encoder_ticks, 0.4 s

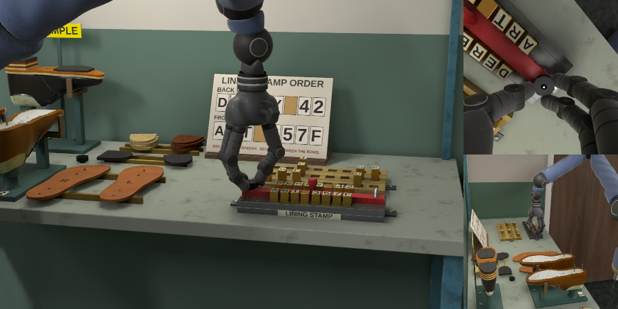R joints 21 121 -39 122 -61 16 -10, 397 -711 858, 0 1 -100, -52 86 1, 14, tips 0 -19 176, 15 24 179, -15 11 174. Torso joints 533. Base. Camera -1084 -784 1294, 96 7 -25, 7 -100 -1
2283,3425,1602,3442,1352,2235,1930,14,0,-19,176,15,24,179,-15,11,174,533,0,0,2048

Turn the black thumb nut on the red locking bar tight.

2284,3428,1600,3444,1353,2233,1922,0,0,-3,169,15,6,173,-15,5,172,533,0,0,2048
